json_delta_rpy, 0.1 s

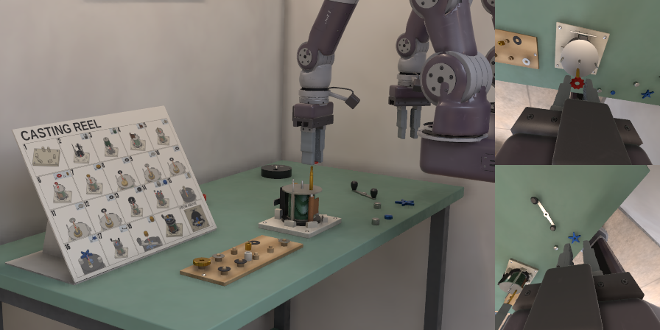R 325 -241 1022, -1 1 -100, -71 -71 0, 23. L 393 132 1010, 0 1 -100, 0 -100 -1, 27. Base. Camera -420 1584 1348, 55 -81 -21, -83 -56 1

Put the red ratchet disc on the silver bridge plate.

{"left": {"position": {"x": -0.5, "y": -0.1, "z": -3.7}, "grip": 0.23}}
